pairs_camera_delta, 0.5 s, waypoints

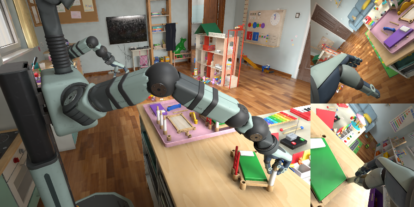R 383 217 642, 6 91 40, 99 -9 7, 5, tips 12 28 105, 20 42 104, 5 50 105, -8 36 47. L -220 -170 1278, 5 91 42, -87 24 -42, 81, tips 13 10 103, 18 -89 104, 3 -89 105, -11 -90 102. Base. Camera 572, -6 -91 -42

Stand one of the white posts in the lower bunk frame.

R: position x=+0 y=+1 z=+0 rotation rx=+0.0 ry=+0.0 rz=+0.1 grip=+2 thumb thumb_x=+0 thumb_y=-1 thumb_z=+0 index index_x=+0 index_y=+1 index_z=+0 middle middle_x=+0 middle_y=+1 middle_z=+0 ring ring_x=+0 ring_y=+0 ring_z=+0 | L: position x=+0 y=+0 z=+0 rotation rx=-0.1 ry=+0.0 rz=+0.0 | base forward=+0 left=+0 turn_left=+0.0
